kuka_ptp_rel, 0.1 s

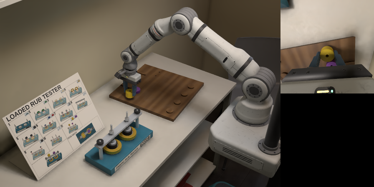R joints -4 57 81 0 42 -85, 693 42 61, 1 0 -100, 100 -1 1, 44. Torso joints 536. Base. Camera -286 1307 1203, 47 -66 -58, -81 -59 1

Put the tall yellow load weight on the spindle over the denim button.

PTP_REL {A1 -1.72, A2 -1.66, A3 1.73, A4 0.03, A5 -0.06, A6 1.70}
GRIP(35.7)
